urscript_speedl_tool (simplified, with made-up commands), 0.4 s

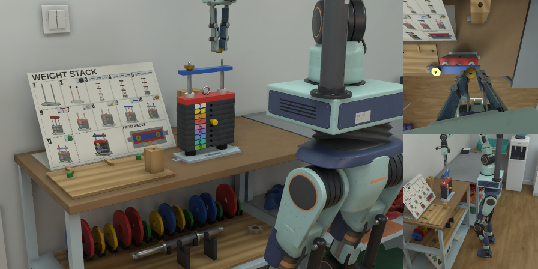R 52 172 1625, -1 100 0, 66 1 75, 27. Base. Camera 502, 0 27 96, 100 0 0

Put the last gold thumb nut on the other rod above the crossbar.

speedl(in_tool([-0.029, 0.001, 0.045, 0.00, 0.00, 0.00]), a=5)
rq_move(255)
set_base([0.000, 0.000, 0.000])
